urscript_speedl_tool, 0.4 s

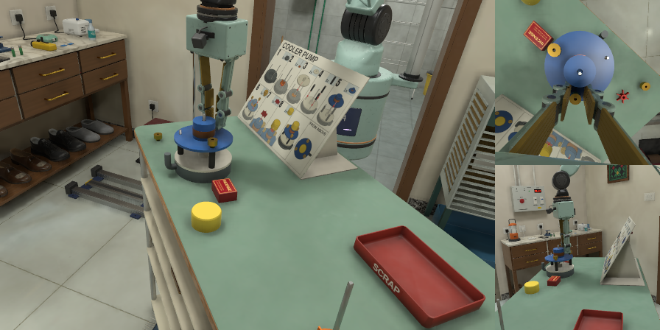R -56 366 856, 0 100 1, -83 0 56, 27. Camera 499, 4 50 86, 100 -8 0

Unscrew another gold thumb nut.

speedl(in_tool([-0.078, -0.014, -0.001, 0.00, 0.00, 0.00]), a=5)
rq_move(217)
